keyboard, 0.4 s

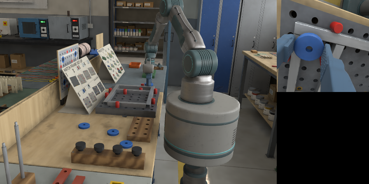R 83 500 1731, -2 99 -12, -14 -12 -98, 55. Base. Camera 598, 1 31 95, 100 -2 0

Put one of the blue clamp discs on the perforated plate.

> f16 w1 x9
